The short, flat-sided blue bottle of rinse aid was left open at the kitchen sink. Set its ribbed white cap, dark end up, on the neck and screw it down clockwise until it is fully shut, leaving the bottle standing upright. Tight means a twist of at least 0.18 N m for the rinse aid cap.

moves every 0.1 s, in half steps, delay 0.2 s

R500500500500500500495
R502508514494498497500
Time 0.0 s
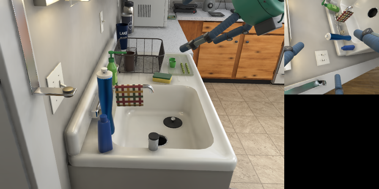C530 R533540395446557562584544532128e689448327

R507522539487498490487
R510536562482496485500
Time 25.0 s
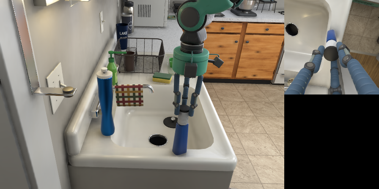C530 R538609416500600501564501423036e624458361

R500512500498606500500
R500512500500608500500
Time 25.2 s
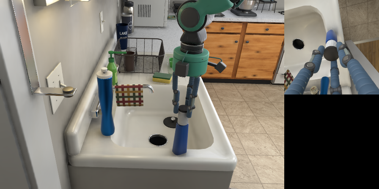C530 R538609416500600500539501408036e624458361

R502514500500608500500
R502512500500606500500
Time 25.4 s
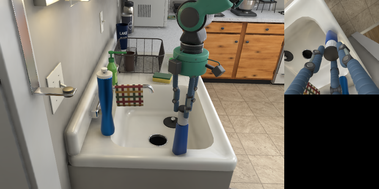C530 R538609416500600500501500400036e624458362

R500512500500606500500
R500512500500606500500
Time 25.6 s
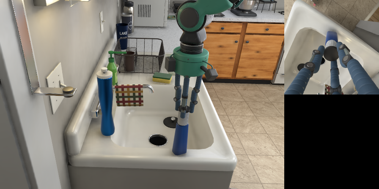C530 R538609416500600500462501407036e624458361

R502512500500608502500
R502512500500608502500
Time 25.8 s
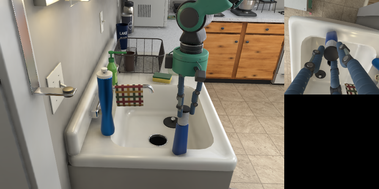C530 R538609416501600500423501436036e624459361

R502512500500606500500
R500512500500606500500
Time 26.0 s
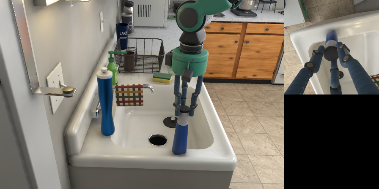C530 R538609416500600500408500461036e624459361

R502512500500608500500
R502512498500600502500
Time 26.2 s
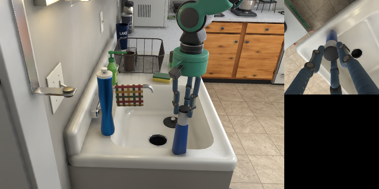C530 R538610416501600500400501509036e624459362

R502508498500562502500
R502504500500524500510
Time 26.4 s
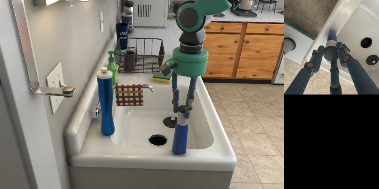C530 R538610416500600500407500537036e624459362

hold
hold
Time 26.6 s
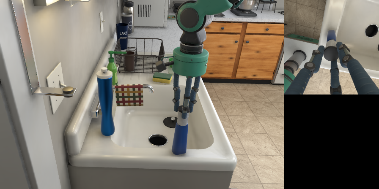C530 R538610416500600500420500560036e624459362

hold
hold
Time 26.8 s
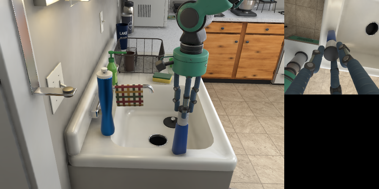C530 R538610416500600500421500562036e624459362

R500498500
R500494500
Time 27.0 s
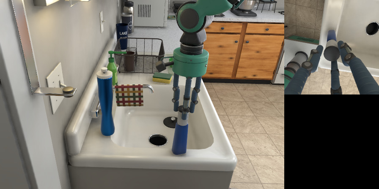C530 R538610416500600500421500562046e624459362

R500478500
R500462500
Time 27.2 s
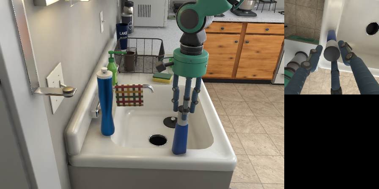C530 R538610416500600500421500562046e624459362

R500464500
R500478500
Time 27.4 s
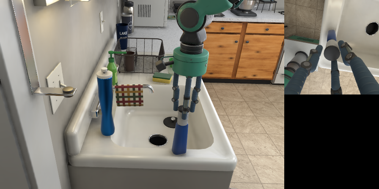C530 R538609416500600500421500562046e625458361

hold
hold
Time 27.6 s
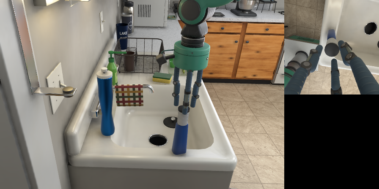C530 R538604416500600500421500562046e627457360

R500500500
R500500500500500500468
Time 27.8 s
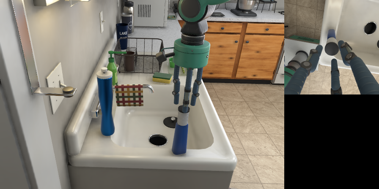C530 R538603416500600500421500562046e627457360

hold
hold
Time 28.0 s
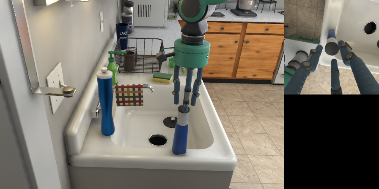C530 R538603416500600500421500562046e627457360

hold
hold
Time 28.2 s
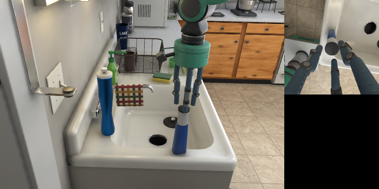C530 R538603416500600500421500562040e627457360

hold
R500502500
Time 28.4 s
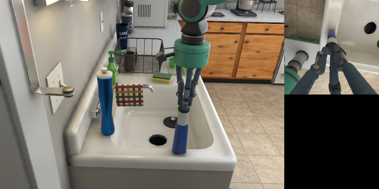C530 R538603416500600500421500562014e627457360

R500510500
R500512500
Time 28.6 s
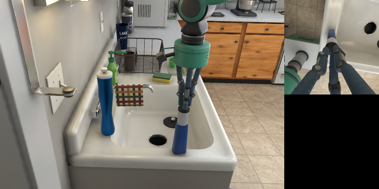C530 R538603416500600500421500562014e627457360

hold
hold
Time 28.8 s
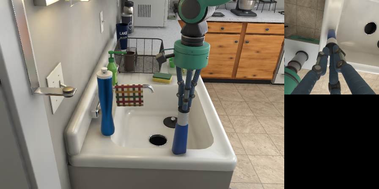C530 R538605416500600500421500562014e627457360

hold
R500506500
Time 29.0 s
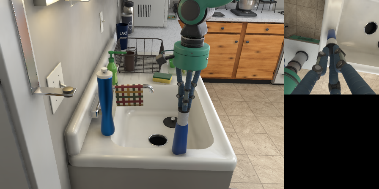C530 R538605416500600500421500562014e626457360

R500510500
R500516500
R500522500500504500500
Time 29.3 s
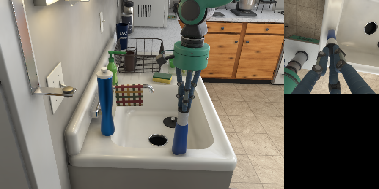C530 R538605416500600500421500562014e626457360

R500528498500526500500
R502534498500552500500
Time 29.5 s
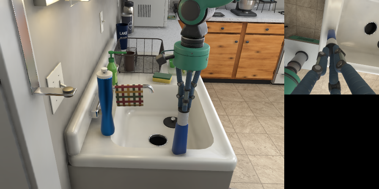C530 R538605416500600500422500562014e626457360

R502538498500566500500
R500540500498572500500
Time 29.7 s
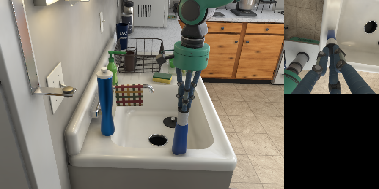C530 R538605416500600500426499568014e626457360

R500542500498574498500
R502544500498574498500
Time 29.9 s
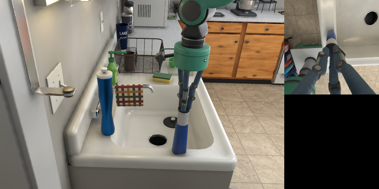C530 R538605416499600501444499583014e626457360

R506544497500572498500
R506544497500570498500
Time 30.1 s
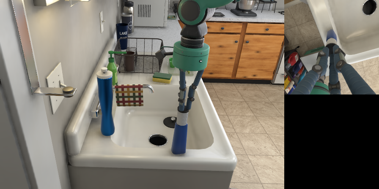C530 R537605416499600500468500595014e626458361

R506544497498550498500
R506544497498524498500
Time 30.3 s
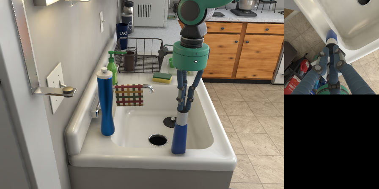C530 R537605416499600501499499600013e626458360

hold
hold
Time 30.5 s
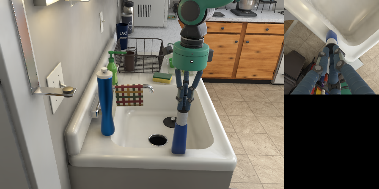C530 R537605416499600501513499599013e626458360

R506502499498502498503
R510466503500502500529
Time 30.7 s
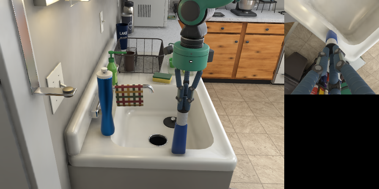C530 R537605416499600501515499599013e626458360

R519442527509502511500
R533438553517502521540
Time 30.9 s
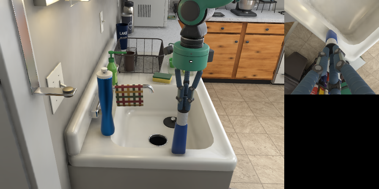C530 R538605416500600500515500599013e626458360

R541454572521500523540
R542464576523500525540
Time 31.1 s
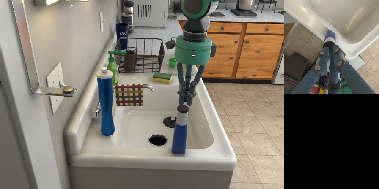C530 R540598420494600504516497599027e636453356

R538470566521500523532
R530476550516500516500
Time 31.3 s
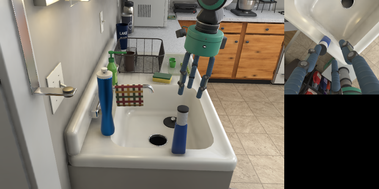C530 R544594426488599510516492598058e640452355

R514488528509500507500
hold
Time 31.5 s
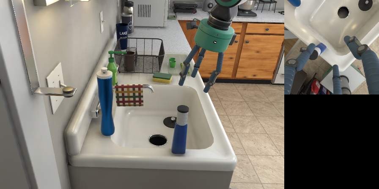C530 R548591433479596517517486598090e647450353

R502498500502500500500
hold
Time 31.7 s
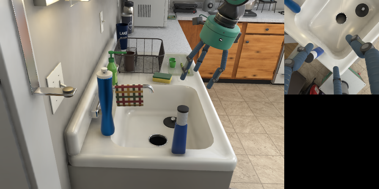C530 R550589436476595520518484597090e649450352

hold
hold
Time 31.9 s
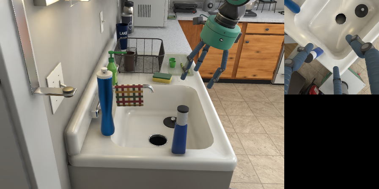C530 R550589437475595521518483597090e649449351

hold
hold
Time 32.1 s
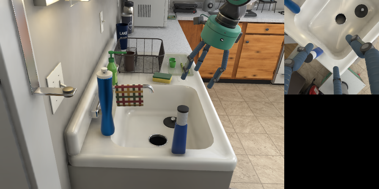C530 R550589437475595521518483597090e650449351

hold
hold
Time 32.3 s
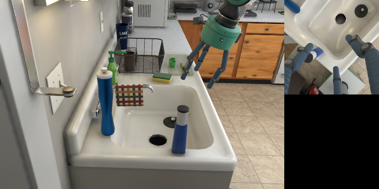C530 R550589437475595521518483597090e650449351

R500500500
hold
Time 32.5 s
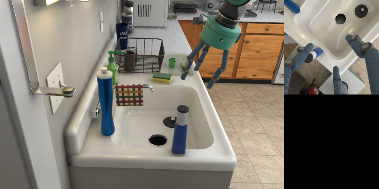C530 R550589437475595521518483597090e650449351

hold
hold
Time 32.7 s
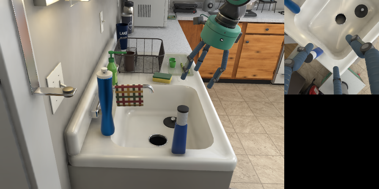C530 R550589437475595521518483597090e649449351

hold
hold
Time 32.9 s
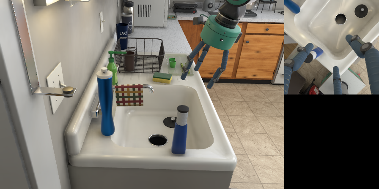C530 R550589437475595521518483597090e649449351

done
